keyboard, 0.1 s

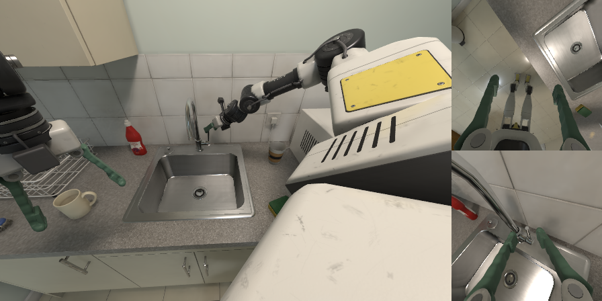R -83 419 739, -52 64 56, 77 7 63, 45. L -302 278 191, 0 100 0, 67 0 74, 124. Camera 586, 0 61 79, 100 0 0

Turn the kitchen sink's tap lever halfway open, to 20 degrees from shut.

R> a3 f5 w5
